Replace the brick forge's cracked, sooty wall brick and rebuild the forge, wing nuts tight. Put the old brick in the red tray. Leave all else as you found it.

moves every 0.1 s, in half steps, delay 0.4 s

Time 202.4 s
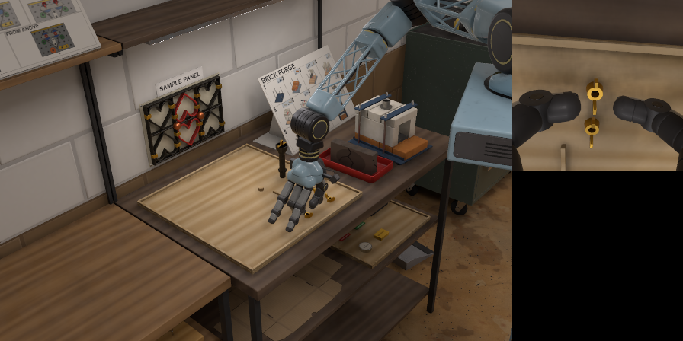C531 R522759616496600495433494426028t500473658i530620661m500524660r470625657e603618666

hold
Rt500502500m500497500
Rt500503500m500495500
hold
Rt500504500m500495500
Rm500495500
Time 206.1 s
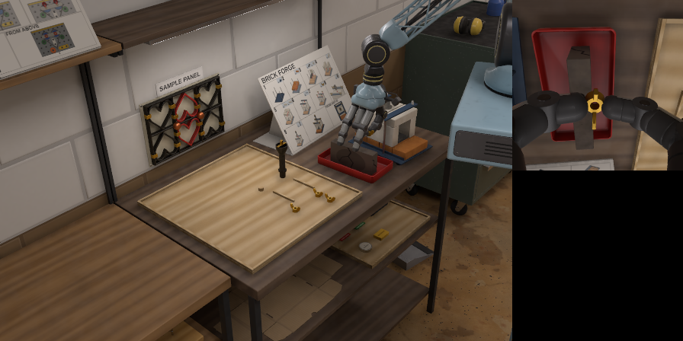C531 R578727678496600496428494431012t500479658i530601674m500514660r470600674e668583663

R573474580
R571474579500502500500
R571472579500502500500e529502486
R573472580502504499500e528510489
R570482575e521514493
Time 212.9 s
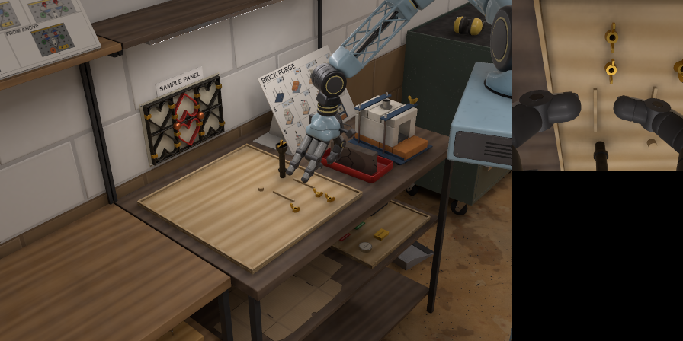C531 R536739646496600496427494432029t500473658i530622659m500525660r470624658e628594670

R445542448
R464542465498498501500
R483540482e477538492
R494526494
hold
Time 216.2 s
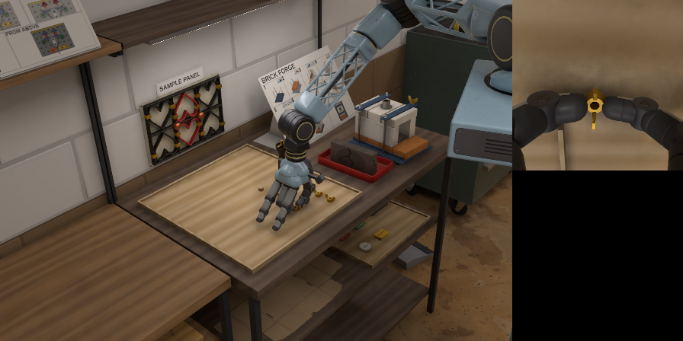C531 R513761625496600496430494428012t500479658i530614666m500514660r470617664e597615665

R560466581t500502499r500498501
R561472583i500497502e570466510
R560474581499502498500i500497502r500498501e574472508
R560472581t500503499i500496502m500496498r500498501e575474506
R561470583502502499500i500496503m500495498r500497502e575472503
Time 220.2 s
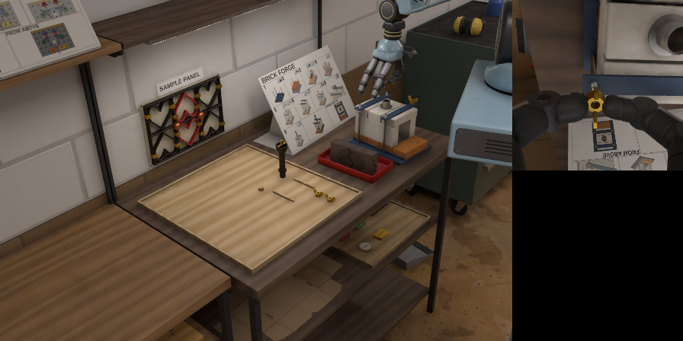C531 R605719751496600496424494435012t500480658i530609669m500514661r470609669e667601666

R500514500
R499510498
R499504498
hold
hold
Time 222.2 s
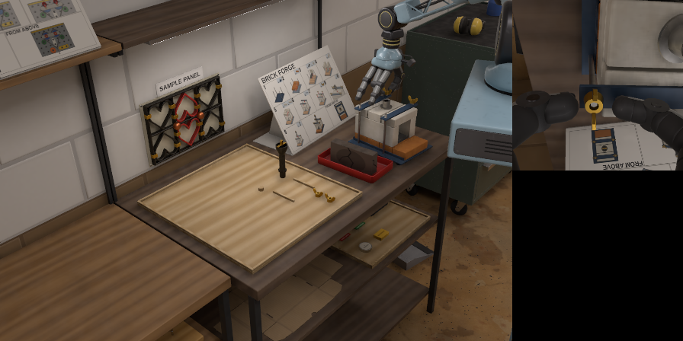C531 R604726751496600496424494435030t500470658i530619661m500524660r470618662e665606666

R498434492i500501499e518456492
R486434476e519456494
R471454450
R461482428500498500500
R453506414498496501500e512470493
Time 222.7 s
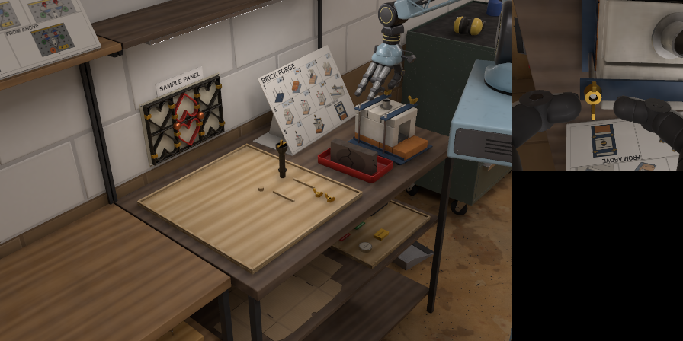C531 R604721750496600496424494435028t500473658i530624657m500525660r470621660e666602666

R450522409e507486496
R448530410498498501500e497488499
R448532410e494492501
R450532409498496501500e486492503
R450534409e482498505
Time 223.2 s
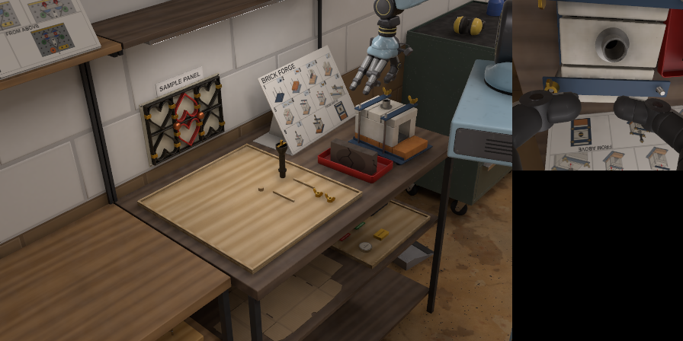C531 R596711736496600497425495434028t500473658i530625657m500525660r470622659e671590664

R448534410498496501500e481502506
R451534410e474502508
R451532410500498500500e470500508
R450532409500498500500e462504510
R450532409498496501500e462506510
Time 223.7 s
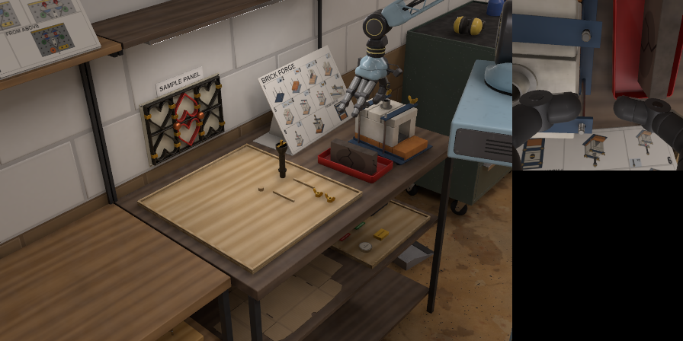C531 R582720711496600496427494432028t500473658i530625657m500525660r470622659e669587664

R450532409498496501500e458508510
R451532410e453512511
R450532409500498500500e453516511
R450532409498496501500e446520510
R451534410e446524510
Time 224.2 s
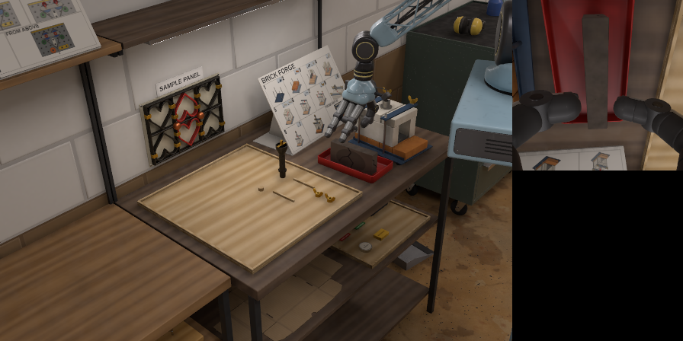C531 R568730684496600496429494430028t500473658i530625657m500525660r470622659e657588667

R449534411500498500500e443530509
R448534410500496500500e435534507
R451534410e438536505
R455538417e442546503
R463544431500498500500e445550501
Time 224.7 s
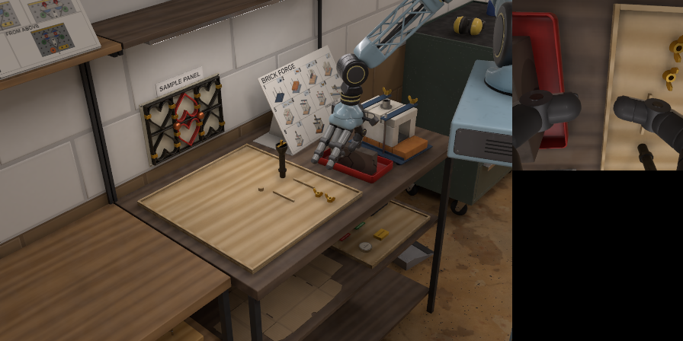C531 R554739659496600496430494429028t500473658i530625657m500525660r470622659e641594670

R475546452
R487542477
R497528495
R502512499
hold
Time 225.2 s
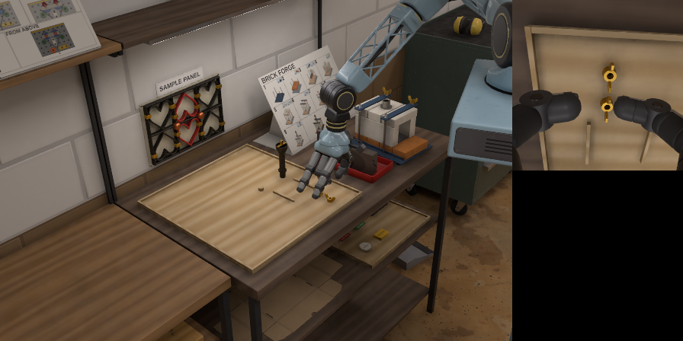C531 R543749639496600496432495427028t500473658i530625657m500525660r470622659e628603670

hold
R498514501
R497532502e495530499
R496538500e495534499
R498532501e495526499
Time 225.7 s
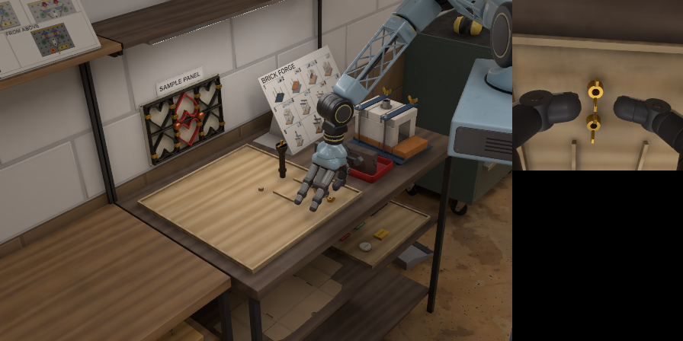C531 R542755636496600496432494427028t500473658i530625657m500525660r470622659e624608670

R500518500e499518498
Re502508499
hold
hold
Rt500501500m500498500r500503498
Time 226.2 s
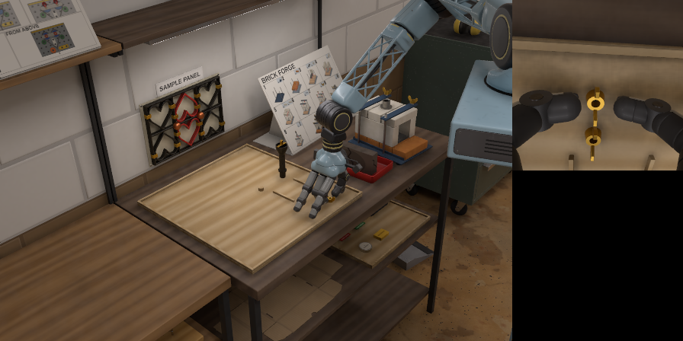C531 R541763636496600496432494427028t500473658i530625657m500525660r470622659e623614670

Rt500505500m500495500
hold
Rm500495500
Rt500503500m500495500
Rt500503500m500495500
Rm500495500
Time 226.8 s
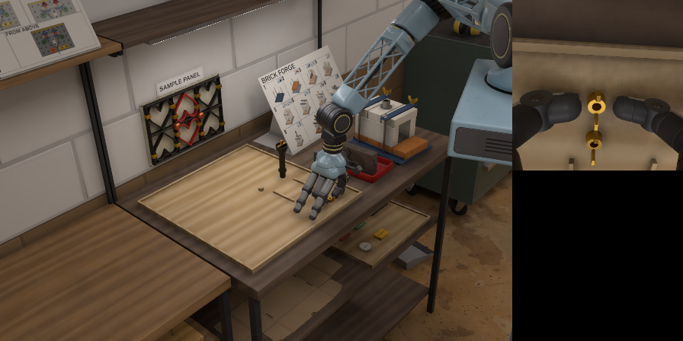C531 R541763636496600496432494427026t500474657i530625657m500523660r470623658e623615670

Rt500503500m500495500
Rt500499500m500499499
Rt500501499i500496503m500497498r500496503
R500500500i500493506m500496497r500493506
R500490500t500503499i500493506m500495498r500493506
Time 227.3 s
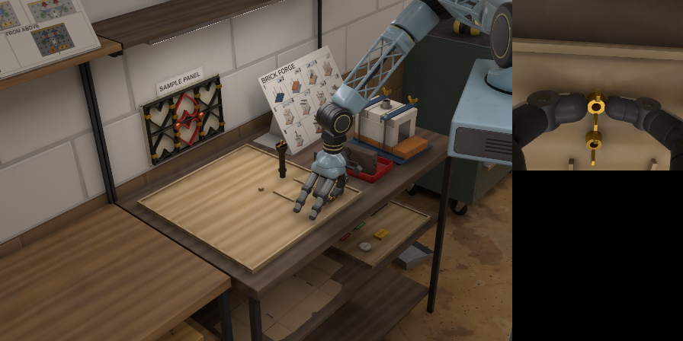C531 R541763636496600496432494427014t500479658i530625657m500516660r470625657e623615670

R501476502i500492506r500492506
R504458507i500492506r500492506
R508448518t500503499i500492506r500492506e523456503
R518444543i500492505m500495498r500492505
R527448567500502500500i500492505r500492505e547452501
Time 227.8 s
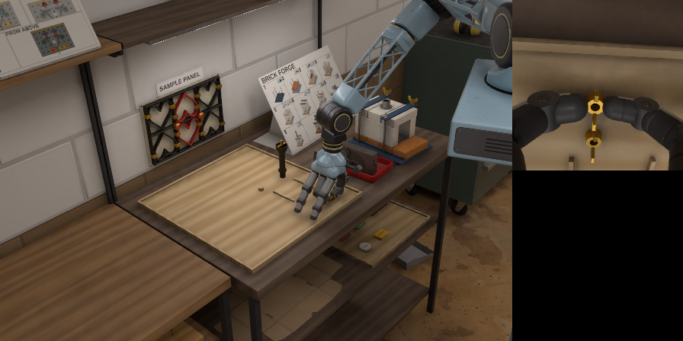C531 R541762636496600496432494427012t500479658i530618662m500515659r470618662e623614670

R532454581498504501500t500503499i500492505r500493504e555458499
R534458587497504499500i500493504r500493504e556462498
R536460590500504500500e551464496
R536464590500504500500e545470495
R536464592e547474494
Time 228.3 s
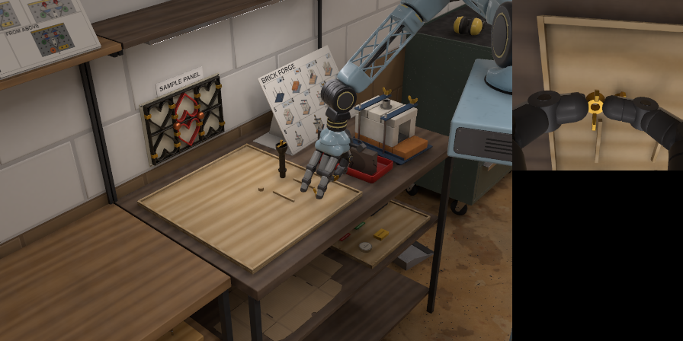C531 R546748647496600496431494427012t500480658i530607670m500514660r470606670e631602670

R536462590500504500500e544478493
R536460590502504499500e540480493
R537462589e540490493
R535462589500504500500e535492494
R537464589e531494494
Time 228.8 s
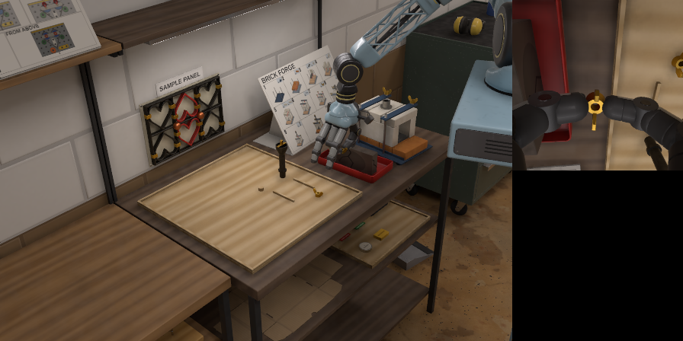C531 R555738672495600495429493430012t500480658i530601673m500514660r470601673e645593669

R536462590502504499500e527492494
R535462589502504499500e520494495
R535462589e519500496
R535462589500504500500e517506497
R532468581e506502499
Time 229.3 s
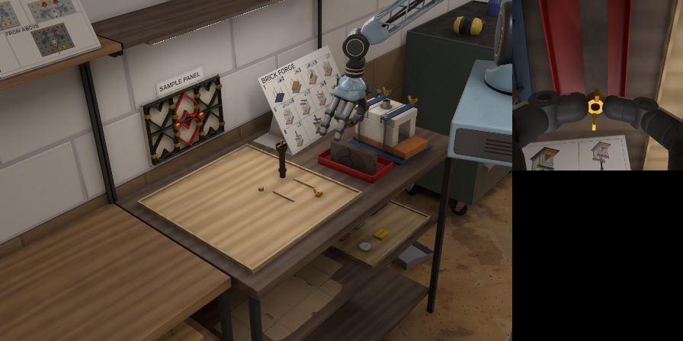C531 R565727697495600495427493432012t500480658i530601673m500514660r470601673e656590667

R527474567502502499500e503506501
R519488549502502499500e498506501
R514502533e497510502
R507504517
hold
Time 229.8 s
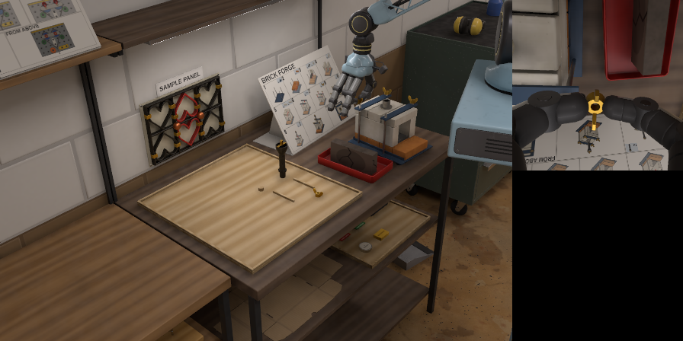C531 R574718720495600495425493434012t500480658i530601673m500514660r470601673e660590667

hold
hold
R500512500
R500524500
R497526499
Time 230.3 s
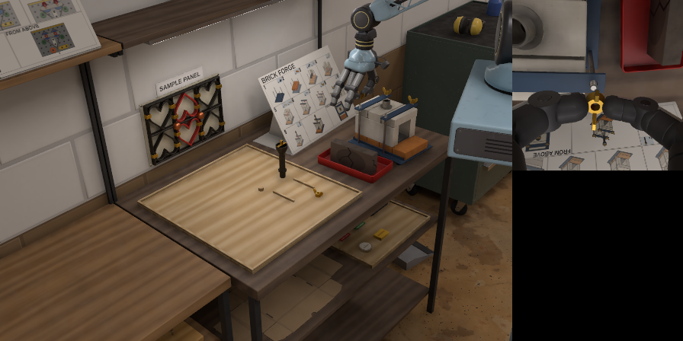C531 R577717726495600496425494435012t500480658i530601673m500514660r470601673e660593667

R497522499
R500518500
R500514500
R500514500
R499514498e504516500
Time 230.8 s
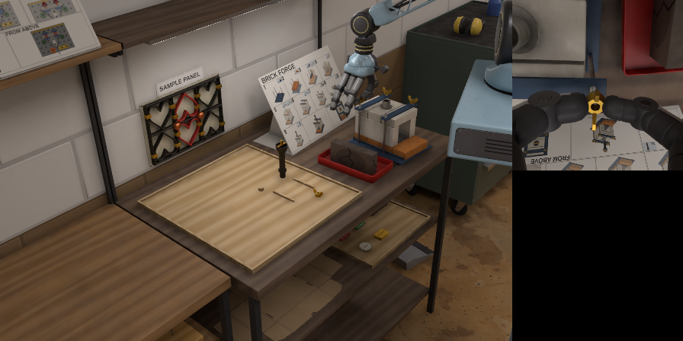C531 R576722726495600496425494435012t500480658i530601673m500514660r470601673e659595667

Re503514501
R499502498
hold
hold
Rm500497499
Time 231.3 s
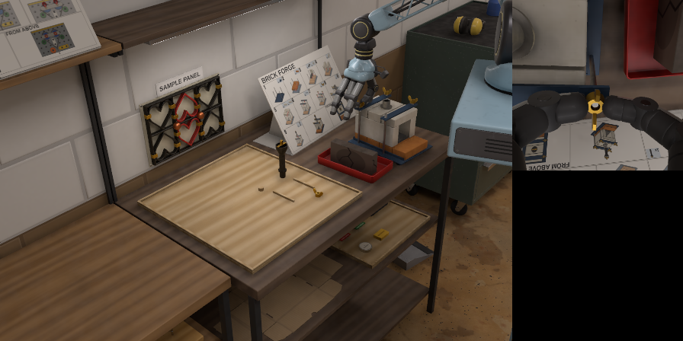C531 R577726726495600496424494435012t500479658i530601673m500514660r470601673e659598668

Rt500501500m500499500
Rt500499500m500501500
hold
Rt500498500m500501500
Rm500501500
Rt500496500m500503500
Rt500492501i500508496m500508500r500508496
Rt500492500i500515491m500508500r500515491
Rt500496500i500516489r500516489
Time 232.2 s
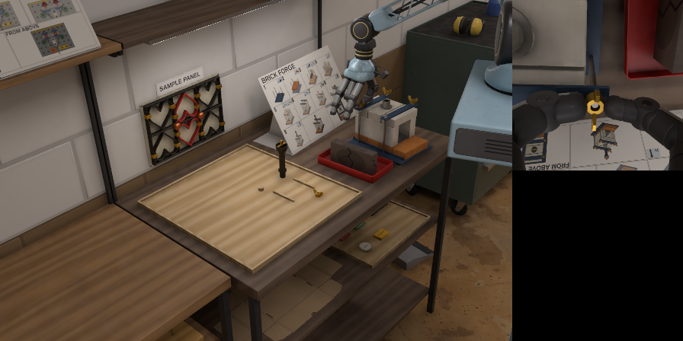C531 R576726726495600496425494435015t500478658i530601673m500516660r470601673e659598668

Rt500501500i500514490r500513490
Ri500511492r500511491
R500498500t500502500i500507494
R500484500i500503497r500505496
R499466498i500503497
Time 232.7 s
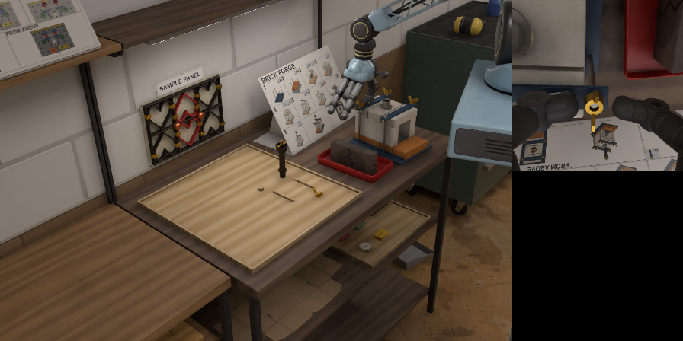C531 R576726726495600496425494435030t500471658i530615665m500524660r470615665e659598668

R496448493i500503497
R492444486
R481466463i500503497e504468495
R467492438i500503497e501482497
R458516423500498500500i500503497e485488502
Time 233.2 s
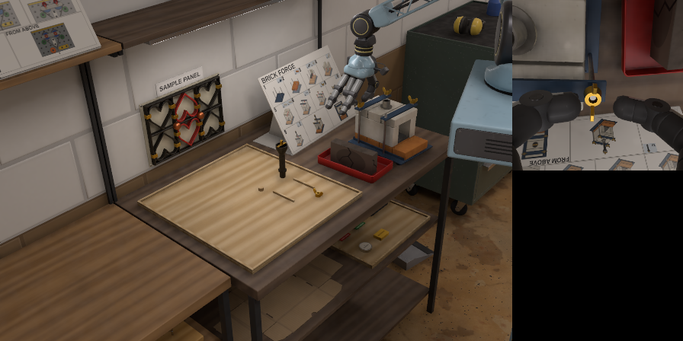C531 R576719726495600496424494435028t500473658i530621660m500524660r470624657e660593667

R454530416e477492504
R452538412i500503497e473502506
R452540412498498501500i500503497e472510507
R453540414i500503497e467510507
R451538415500498500500e458508508
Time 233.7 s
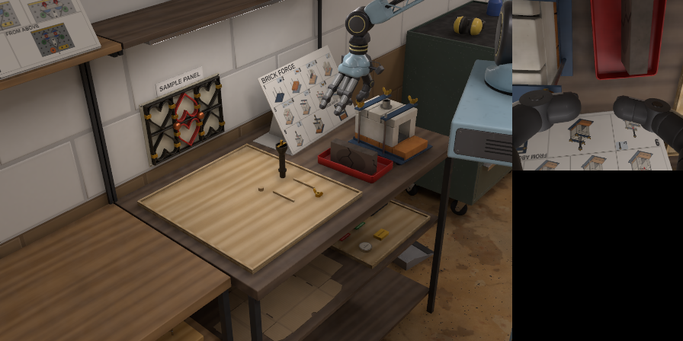C531 R569717712496600497425494434028t500473658i530618662m500524660r470624657e659587666

R453538414500496500500i500505496e456508507
R454540411e451514507
R452538412e453516506
R453538414498498501500i500505496e446522506
R453540414i500505496e443524505
